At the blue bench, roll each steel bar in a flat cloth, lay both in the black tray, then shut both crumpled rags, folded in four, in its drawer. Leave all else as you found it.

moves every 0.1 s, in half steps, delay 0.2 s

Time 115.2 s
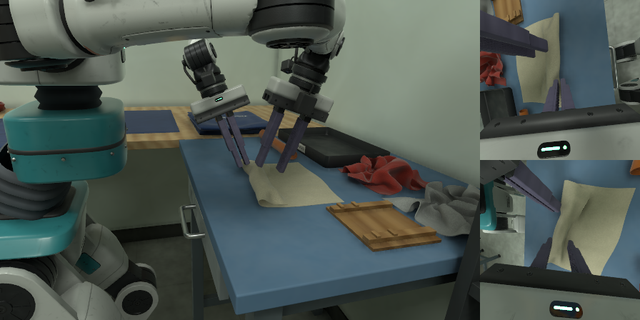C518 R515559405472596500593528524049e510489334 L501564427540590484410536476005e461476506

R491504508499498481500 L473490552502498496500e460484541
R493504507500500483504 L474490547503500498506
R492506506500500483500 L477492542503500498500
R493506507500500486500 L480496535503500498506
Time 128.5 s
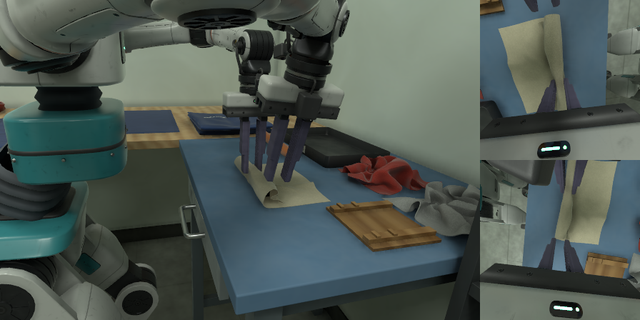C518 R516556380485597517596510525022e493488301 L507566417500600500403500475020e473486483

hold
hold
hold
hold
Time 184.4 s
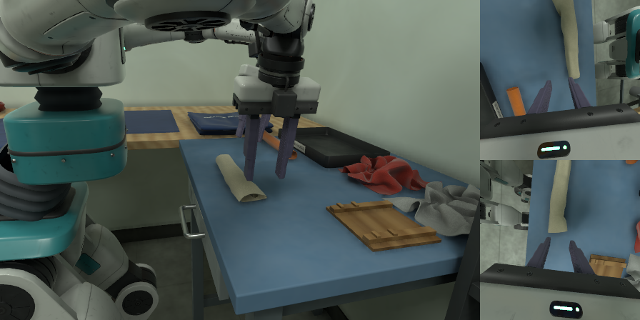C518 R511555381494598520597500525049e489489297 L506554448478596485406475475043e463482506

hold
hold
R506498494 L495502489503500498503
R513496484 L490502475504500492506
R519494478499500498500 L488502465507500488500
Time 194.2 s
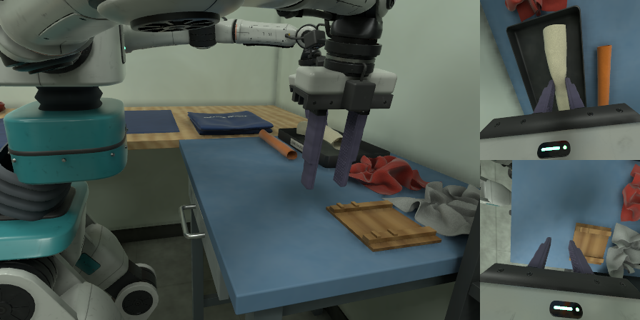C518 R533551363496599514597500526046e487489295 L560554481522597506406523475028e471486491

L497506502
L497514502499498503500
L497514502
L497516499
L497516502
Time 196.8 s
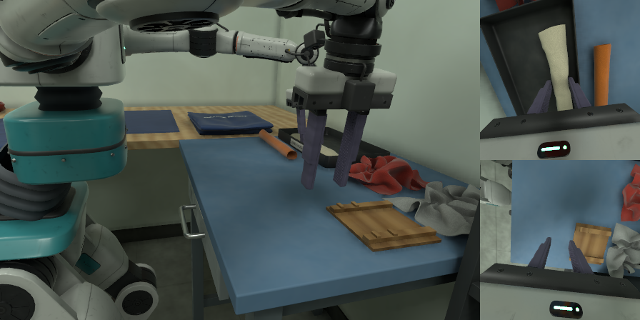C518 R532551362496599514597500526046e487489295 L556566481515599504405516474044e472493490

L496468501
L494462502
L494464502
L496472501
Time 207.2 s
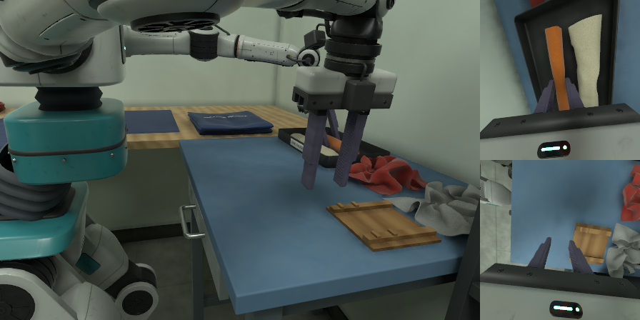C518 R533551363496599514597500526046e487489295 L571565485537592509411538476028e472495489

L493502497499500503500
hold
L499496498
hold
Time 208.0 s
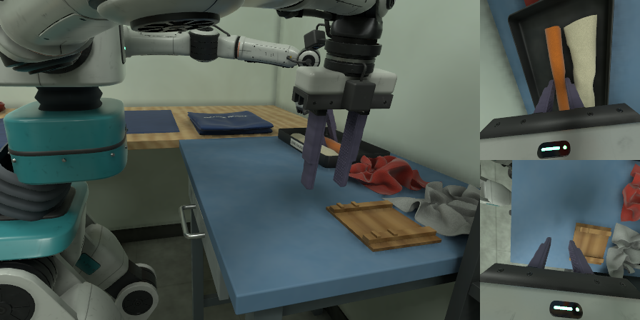C518 R533551363496599514597500526046e487489295 L570567484535593509410536475028e473495488

hold
hold
hold
L500502500500500500510
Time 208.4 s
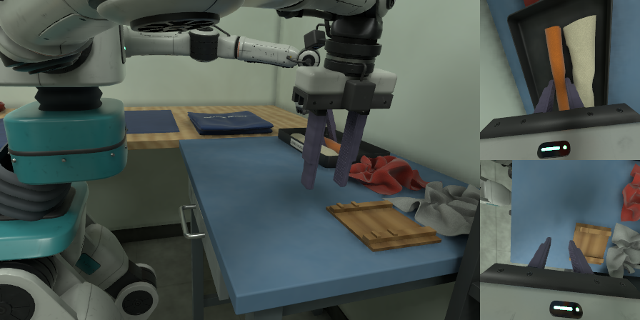C518 R533551363496599514597500526046e487489295 L570567484534594509410535475028e473496488

L503500501500500500508
hold
L503500501
hold
L503500501500500500507
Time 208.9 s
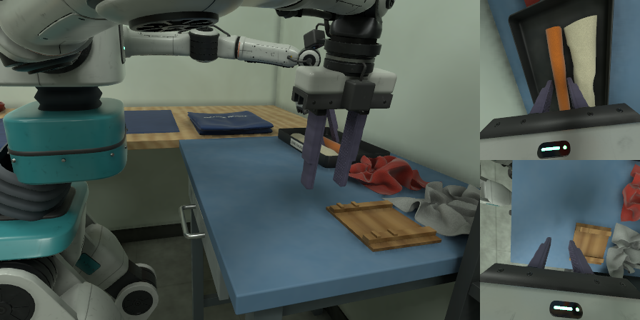C518 R532551362496599514597500526046e487489295 L570566484534594509410535475036e473496487

L503498501
L503496501
L500492500
L497488499
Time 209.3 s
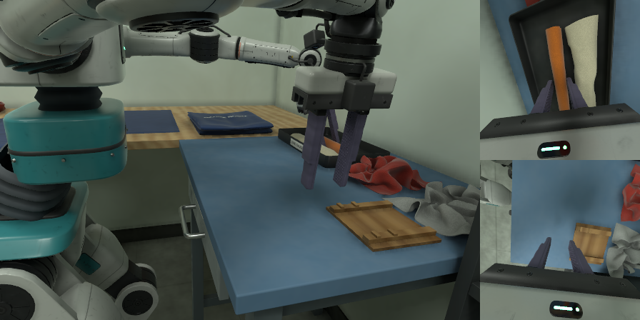C518 R532551362496599514597500526046e487489295 L571566484534594509410535475041e473496485

L493482500
L490478499
L490472499
L491470497
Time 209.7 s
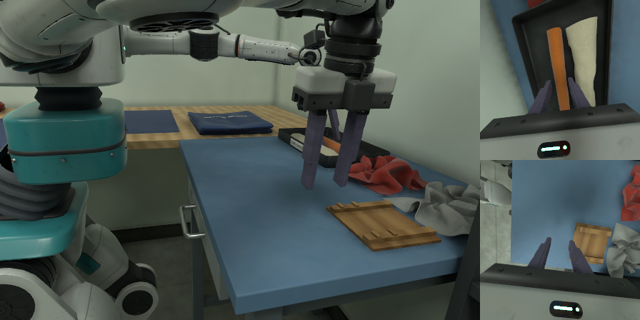C518 R532551362496599514597500526046e487489295 L570563484534594509410535475043e472493489

L489472495
L489472495499500503500
L492478498
L494484499
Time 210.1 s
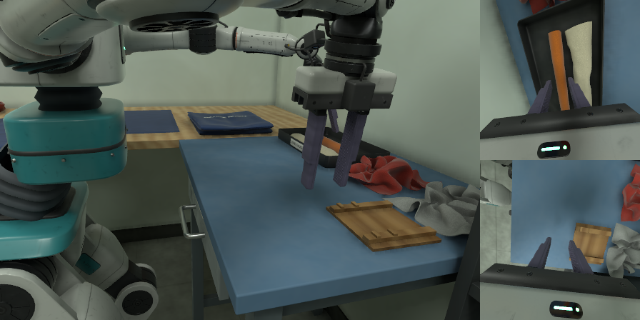C518 R532551363496599514597500526046e487489295 L568557483534594509410535475043e471489492

L496492501
hold
hold
hold
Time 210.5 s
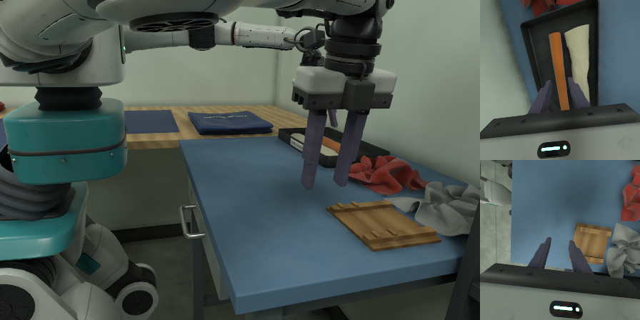C518 R532551363496599514597500526046e487489295 L566554483533594509409534475043e470488493

hold
hold
L500502500
hold
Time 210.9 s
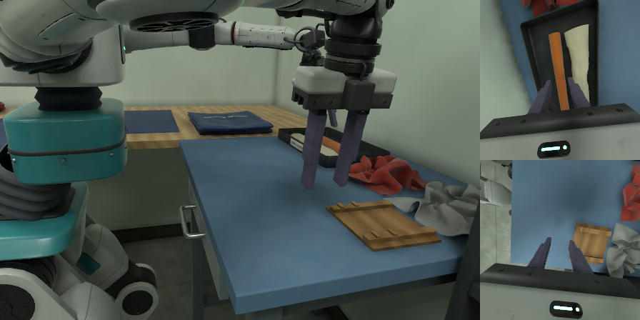C518 R532551363496599514597500526046e487489295 L566554483533594509409534475043e470488492

hold
hold
R519500514501500497497 L500498483497500499500
R541500528503500493495 L500494468497502499497
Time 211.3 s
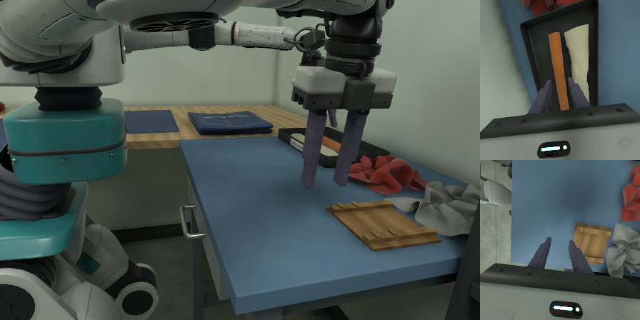C518 R532551363496599514597500526046e487489295 L566554483533594509409534475043e471488492

R556500540504500492500 L503490457494504499500
R563500544506500491497 L502488453493504500500
R568500548505500489500e534492543 L501488448493502500500
R568500548505500489500e533492545 L502490446493502500500
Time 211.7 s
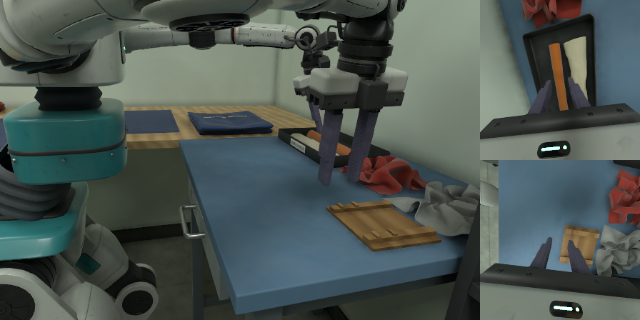C518 R543551370501599517597495526039e494488302 L567552475534594504409534476043e471487490

R565498546505500489500e529494543 L502492446493504500496
R559500545505500489497 L504494449494504499500
R552502542503502491500 L505498451494502499500
R546502539504500492500 L506504452493502500500
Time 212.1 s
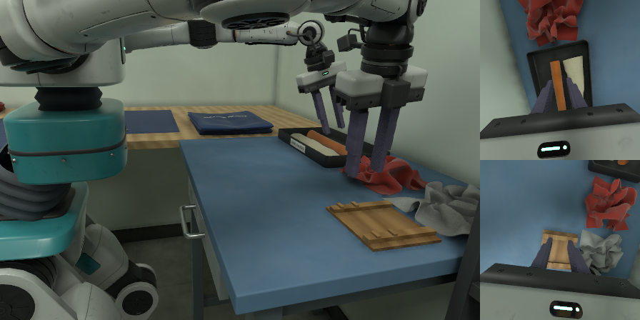C518 R559551381508598520596487525036e501487312 L567550462534594498409533476036e472487486

R543504539506500494500 L508506451493502500500
R543508539504500495500 L509508448494502499500
R541508540503500493500 L509510448496502501497
R538510539503500493497 L508510451494502502500
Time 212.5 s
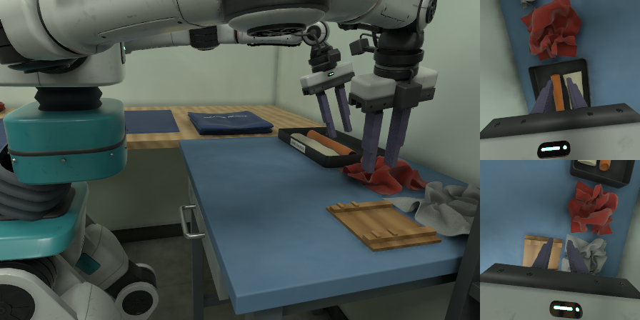C518 R567552389511597522595483525036e506488321 L569552452534594494408532476036e474488479

R536510536503500493500 L509510453494502499500
R534510533504500495496 L509510456494500499500
R530510530504500495500 L508510461496500501500
R526508528 L506506469
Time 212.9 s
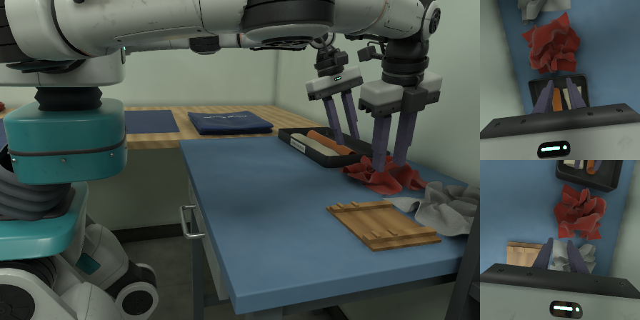C518 R575554397515596525595479525032e509490330 L570554442533594490408530475033e475492469

R522506522502500496500 L503504483
R517504518
R508504509501500497500
hold
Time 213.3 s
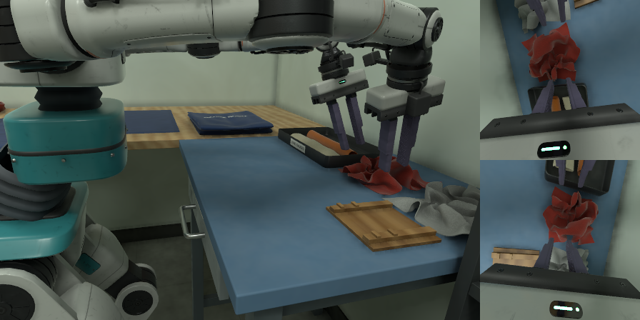C518 R580555402517595526594477525032e511491336 L571555438533594489408530475033e475493461

hold
hold
hold
hold
hold
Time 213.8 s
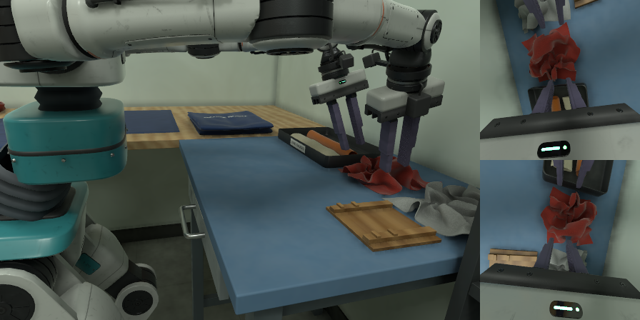C518 R580556402518595526594476524032e511491336 L571555438533594489408530475033e475493461

L499500503
hold
hold
hold
R500506500500500500497 L499504496499502498497
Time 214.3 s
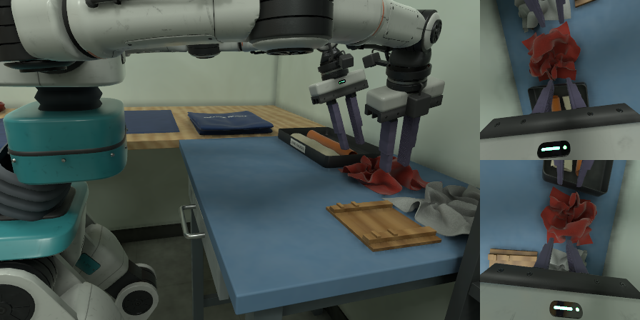C518 R580556402518595526594476524032e511491336 L571555438533594489408530475033e475493462

R501512502500500500492 L500510493496502498492
R499516503 L500516493495502496500
R498518501500500500496 L498520489494504494496
R498520501 L497520492496502493500
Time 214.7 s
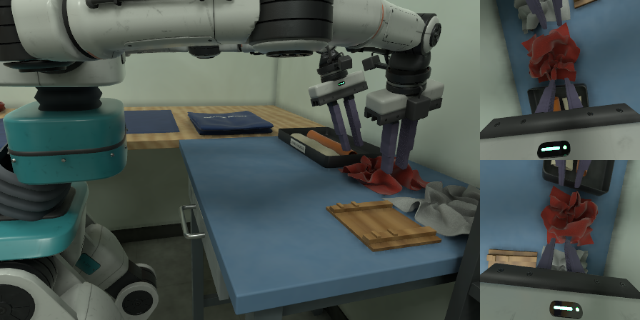C518 R580558402518595526594476525024e511492336 L571557437535593487408531476025e476494467

R498520501500500500496 L498520489494502494496
R498520501 L497520488494504494500
R498520501 L498518489494504494500
R498516501 L497516492495502496500
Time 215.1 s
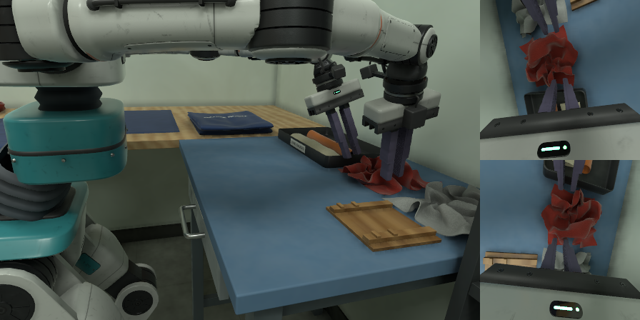C518 R580562402517595526594476524016e511494336 L571561435539591482409534477017e475495475

R500510500 L498512494
R500506500 L501504497499500498500
R500502500500500500497 L500500500499500498497
hold
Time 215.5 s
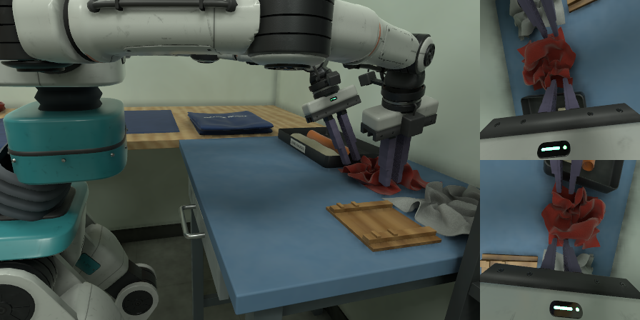C518 R580565402518595526594476524016e511495336 L570564433540589480409536477017e475496477

L500500500
hold
hold
hold
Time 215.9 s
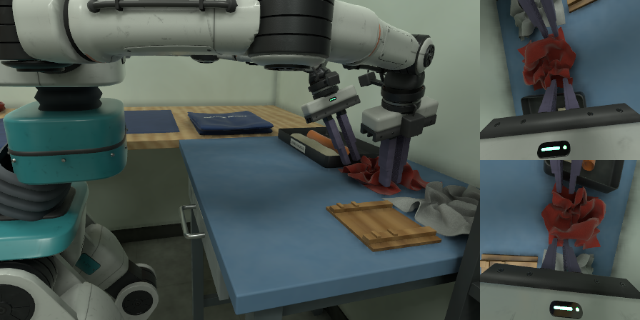C518 R580565402518595526594476524013e511495336 L570564434541589480410536477014e475496478

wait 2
R500506500 L500504500
R500510500 L500510500
R500514500 L501516502
R500514500 L501516502
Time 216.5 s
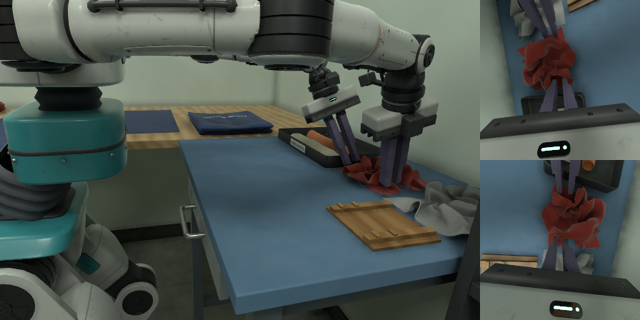C518 R580565402518595526594476524013e511496336 L570564434541589480410536477014e475497478

R500514500 L498514501
R500510500 L498510501
R498506501 L501506502
hold
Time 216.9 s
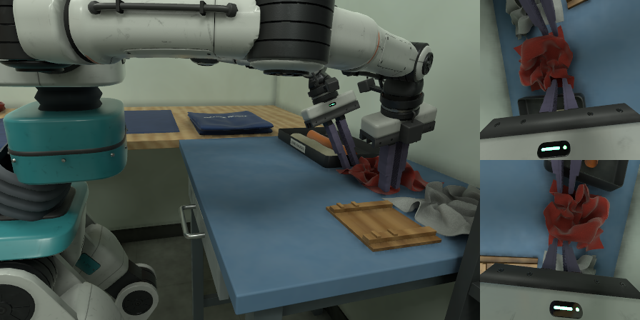C518 R580568402518595526594476524013e511497336 L570567434541589480410536477013e475499478

R500502500
hold
L497502499
R493502497499500503500 L492504498501500504500
R486502497499500503503 L486504497500500507503
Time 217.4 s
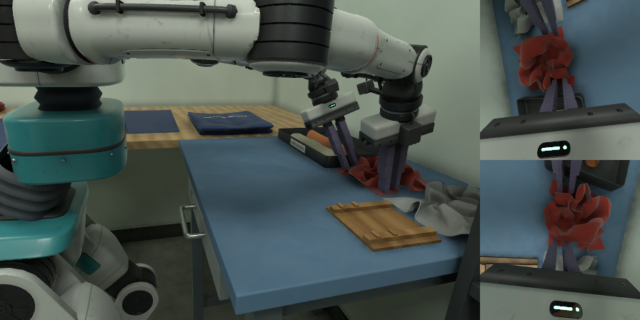C518 R580568403518595526594476524013e511497336 L570568434541589480410536476013e475499478

R481502496499500506500 L481504496500500507500
R477502494497500507504 L478504496500500507504
R475502495497500507500e498490489 L475504495499500510500e501498504
R474502493497500507505 L472504495499500513500e499490503
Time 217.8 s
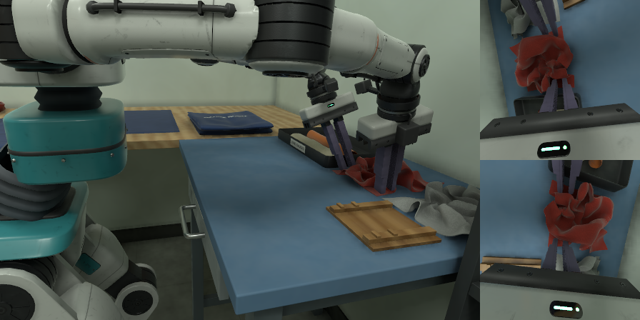C518 R576569402515596525595479525013e511497335 L567568433537591480408532476017e475498479

R472502495498500508500 L471504496499500513500
R472504495498500508500 L471504496501500512503
R474502493500500507500 L471504496499500510500
R474502493499500506504 L473504496499500510500
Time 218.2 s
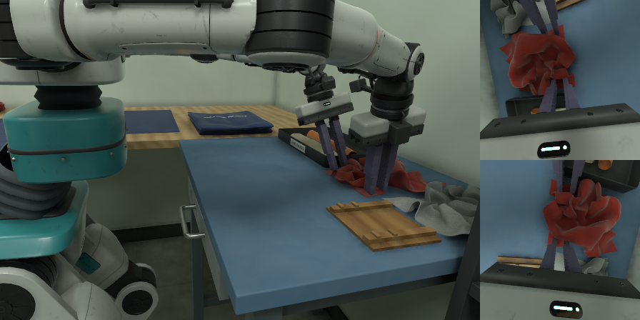C518 R570569401510597524596484525018e510495332 L561568432530593479406525476020e475496480

R473502496497500507500 L474504501501500512500
R475504495497500507500 L473504503501500512504
R475504495498500508500 L471504507499500510500
R472502495498500508505 L469506511499500510503
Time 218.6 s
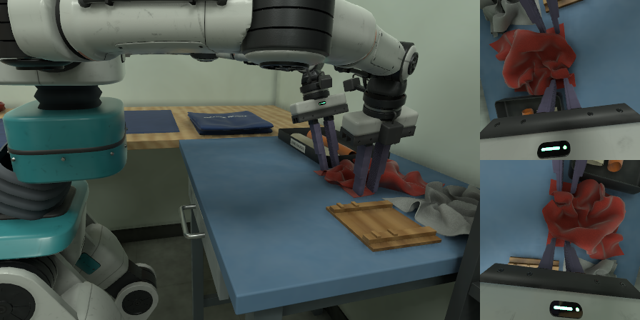C518 R565569400505597523596489525022e509495330 L556568432523595479405517476024e474495481

R472502495499500506500 L468506517501500512500
R473504496499500506500 L468506521502498513500
R475504495497500507500 L468506521501498512500
R475504495497498507504 L470506523499500510504
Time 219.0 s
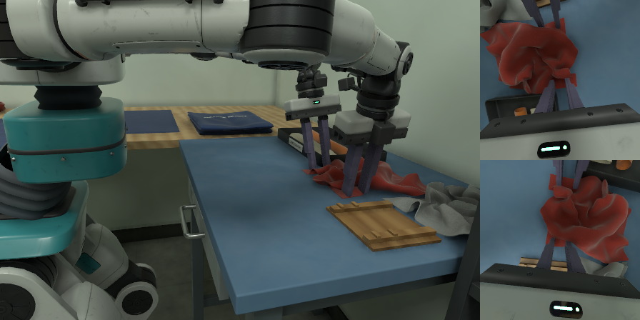C518 R559569398501598522597493525027e509495328 L549569434515597479403510476027e473494485

R478502496499498506500 L472506523499500510500
R481502496499500506500 L476506521501500509500
R484504498 L480506516501500509500
R489502498499500503500 L483506514500500507500
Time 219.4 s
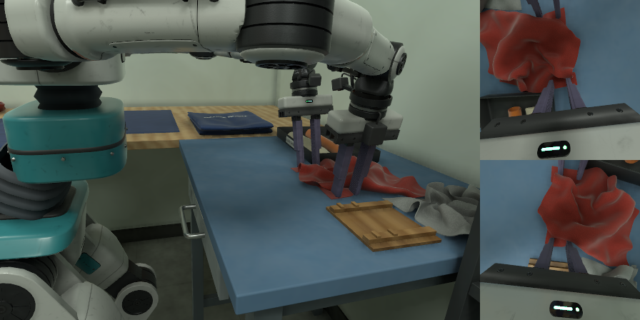C518 R554569397497598520597498526031e508495326 L543569438509597479403504476031e472494489

R493502497
L496504505
hold
hold
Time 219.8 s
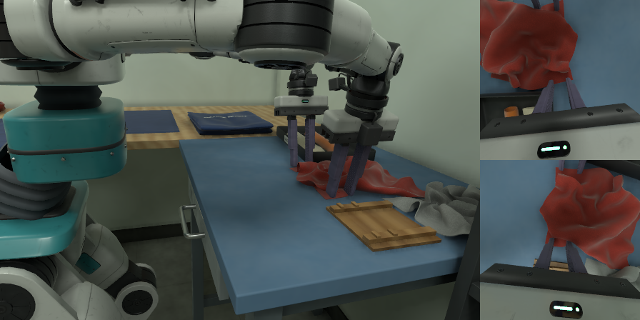C518 R552569397495598520597500525031e508495325 L540569440506598479403501476031e472494491

hold
R501498502 L500498500
R498494501 L500492500501498502503
R497492502 L503492493
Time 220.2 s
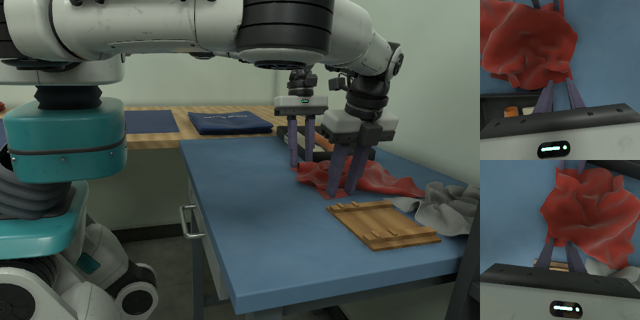C518 R552569397495598520597500525031e508495326 L540569440506598479403500476031e472494491

R496494505497500499500 L504494485
R496498505 L504498481
R494502506497500499500 L503500483
R495504503497500499500 L503504486
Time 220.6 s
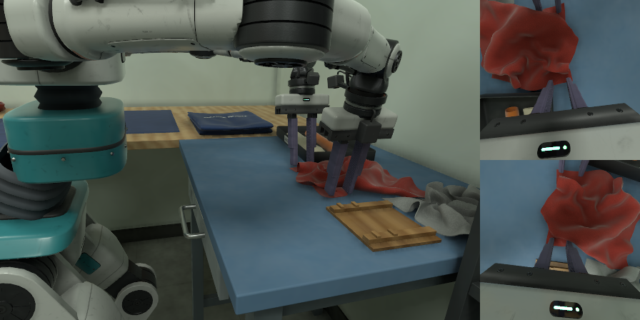C518 R551568398495598519597500526031e508494326 L541568438505598480403500475034e472494488

R497504502497500499500 L502506492
R500506500 L502508499
R500508500 L502508499
hold
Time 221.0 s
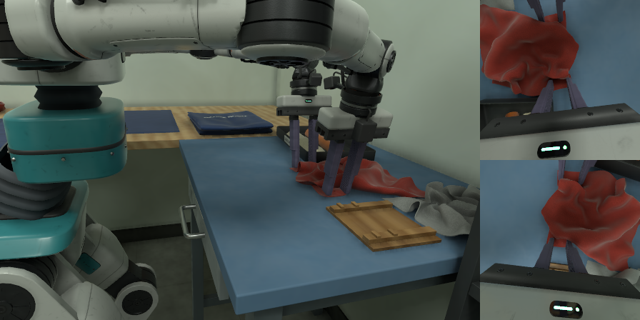C518 R550569398495598517597500525031e508494327 L541569436505598480403500475034e473494486

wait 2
R501504502500500500497 L500504500500500500495
R503504501500500500492 L502504499500500500490
R503504501 L503504501
R504504502500500500494 L503504501498500501490
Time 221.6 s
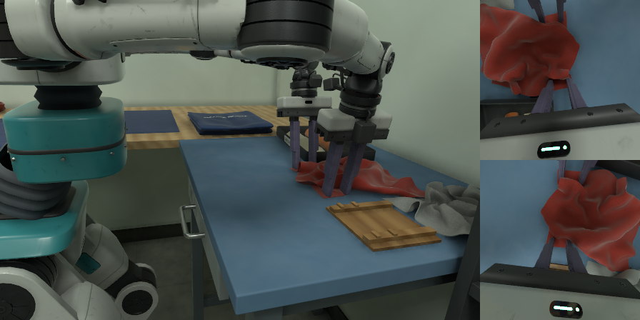C518 R550570398495598517597500525031e508494327 L541569436505598480403500475034e473494486

R506504501 L503504501498500501492
R506504501500500500496 L503504501500502500491
L503504501
R503504501500500500496 L503504501500500500490
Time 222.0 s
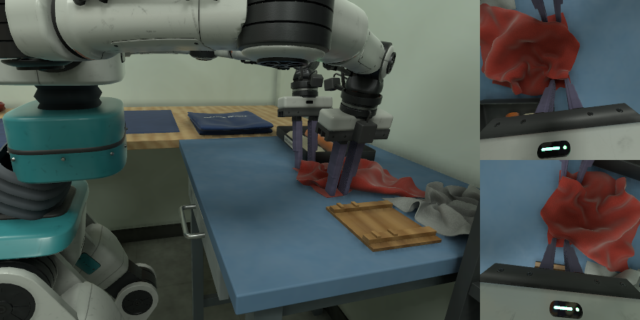C518 R551570398495598517597500525015e509494328 L542569436505598479403500475024e473495486

R506504501 L503504501
R506504501500500500497 L504504499500500500495
hold
R504504499500500500497 L503504501500500500497
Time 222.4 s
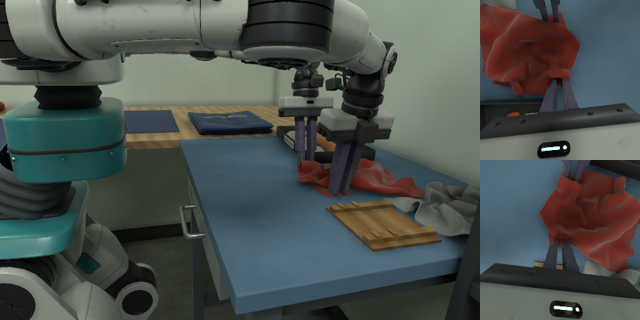C518 R552570399495598517597500525007e509494329 L543569436505598479403500475009e473495485

R506504501 L504504502
R506504501
L504504502
R503504501
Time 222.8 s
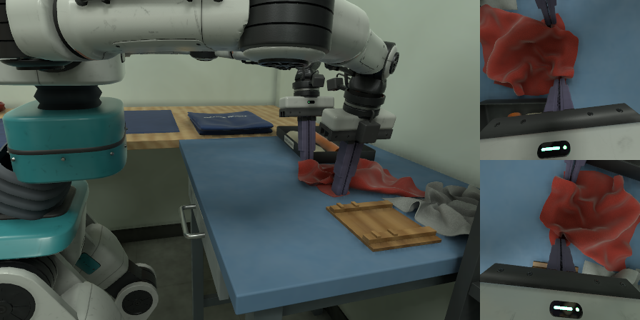C518 R552570399495598517597500525002e509494329 L543569436505598479403500475003e473495484

R503504501 L503504501
hold
hold
R499492498 L498494501
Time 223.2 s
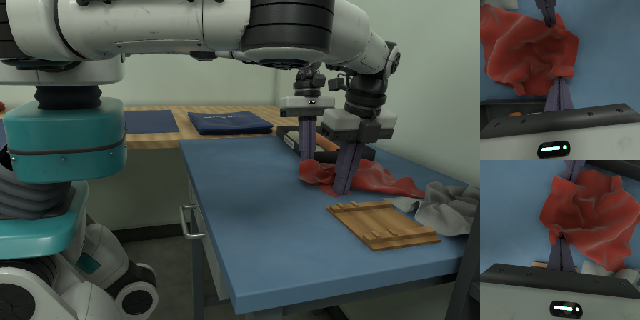C518 R553570399495598517597500525002e509494330 L544569436505598479403500475003e474495484

R495480496 L493482500
R489468495502500499500 L488468501
R487460495503500501500 L486462500
R487458495 L484458501
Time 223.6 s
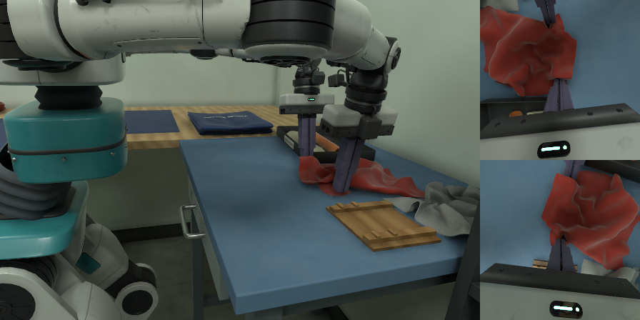C518 R552566398496598517597500525002e509493328 L542566436505598479403500475003e473493486

R487456495 L481458501
R482456495501500502500e490478482 L477456501
R477454494e488476479 L472454505
R469454494501500502500e487478477 L467452508
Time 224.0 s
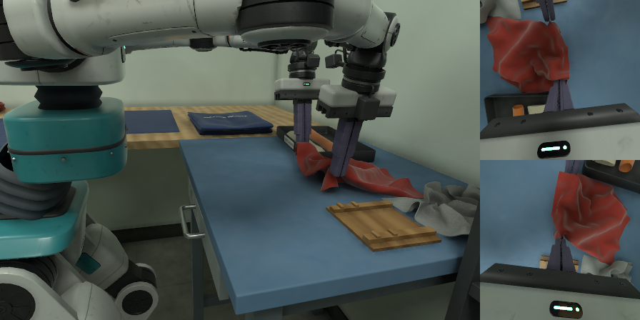C518 R548556397495598519597500525002e507489324 L538556437506598479403500475003e471487491

R467450494 L462450511
R463448491 L458448514e476460533
R463446491503500501500 L457446515
R463446491 L457446515
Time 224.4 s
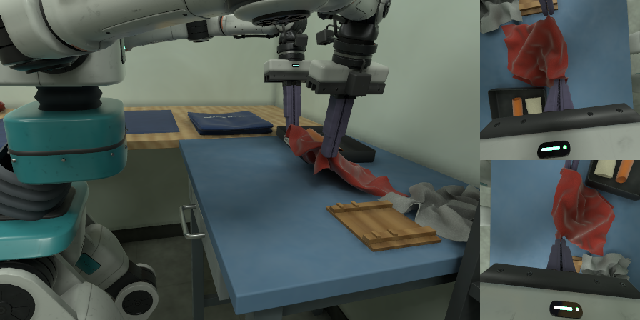C518 R541545396495598519597500525002e504484319 L530545439506598479403501475003e467480498

R464444493 L458446516
R463442499 L460442522
R462440504 L459438528
R462436511e493468504 L456434532
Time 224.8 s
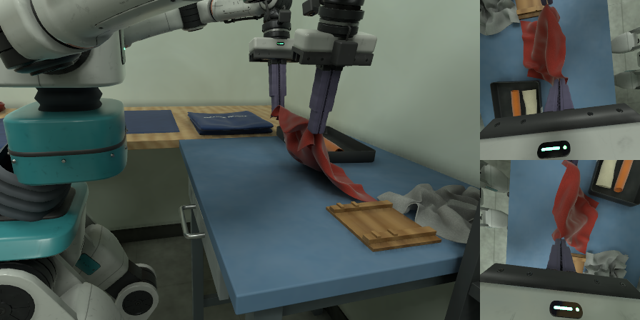C518 R533533394495598521597499525002e501480315 L521533443506598479403501475003e460473506

R461432517e496460515 L455434533
R461434521 L456436535
R464440522 L460440534
R471452517 L469450528
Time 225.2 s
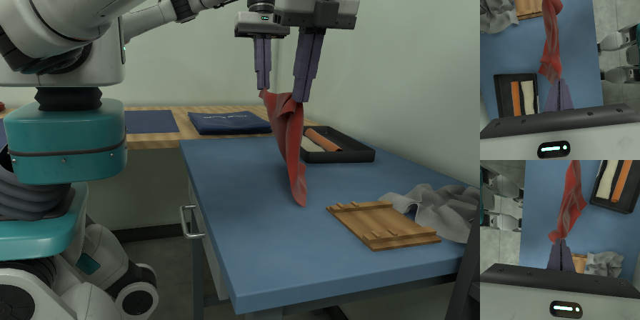C518 R525519398495598520597500525002e500473317 L511519450506598479403501475003e452467513

R477462513 L477464520
R488480508 L488480511
hold
L500500500501500502500
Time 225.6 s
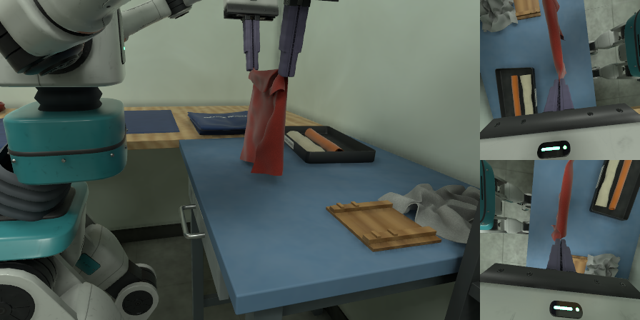C518 R520510401495598520597500525002e500469320 L506511455506598479403500476003e447464516

hold
R500500500
hold
hold
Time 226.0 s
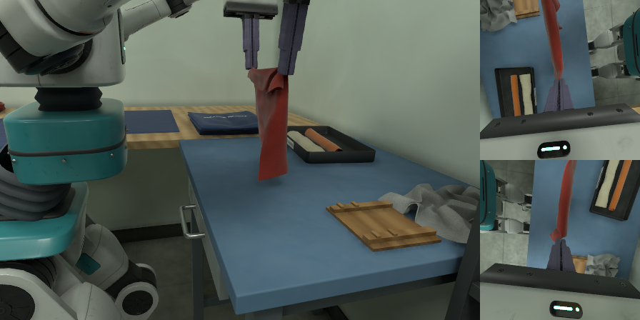C518 R520510401495598520597500525002e500469320 L506511454505598479403500476003e448464516

hold
hold
hold
hold
